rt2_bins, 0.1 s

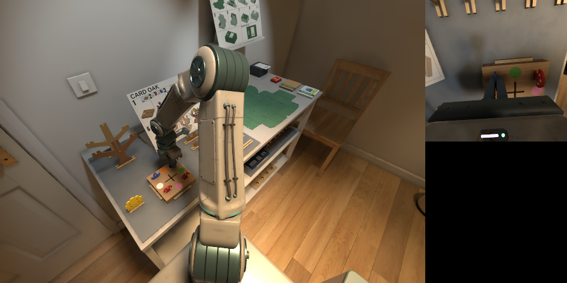R 468 -135 50, 0 0 -100, -100 -1 0, 3. Base. Camera -18 93 684, 51 -50 -70, -70 -71 0

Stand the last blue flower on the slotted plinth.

0 128 128 128 128 128 128 194 128 128 128
